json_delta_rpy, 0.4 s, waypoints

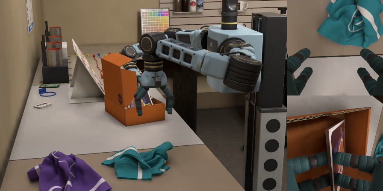R 413 -142 81, -18 63 -76, -20 73 66, 0, tips 19 -10 106, 19 5 104, -19 6 104, -19 -8 105. L 371 325 166, 0 0 -100, 100 8 0, 81, tips 19 49 131, 19 -48 131, -19 -48 131, -19 48 131. Base. Camera 458 1659 575, -4 -96 -26, -100 4 -2

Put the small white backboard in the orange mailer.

{"right": {"position": {"x": 0.3, "y": -2.2, "z": -4.5}, "rotation": {"roll": -0.8, "pitch": -0.5, "yaw": -0.1}, "thumb": {"thumb_x": 0.0, "thumb_y": 1.0, "thumb_z": -1.2}, "index": {"index_x": 0.0, "index_y": -0.8, "index_z": 0.5}, "middle": {"middle_x": 0.0, "middle_y": -2.1, "middle_z": -0.5}, "ring": {"ring_x": 0.0, "ring_y": 7.0, "ring_z": -8.2}}, "left": {"position": {"x": 0.1, "y": -0.3, "z": -0.2}, "thumb": {"thumb_x": 0.0, "thumb_y": 0.2, "thumb_z": 0.0}, "index": {"index_x": 0.0, "index_y": -0.3, "index_z": 0.0}, "middle": {"middle_x": 0.0, "middle_y": -0.7, "middle_z": 0.3}, "ring": {"ring_x": 0.0, "ring_y": 0.4, "ring_z": -0.3}}, "base": {"forward": 0.1, "left": 0.0, "turn_left": 0.0}}
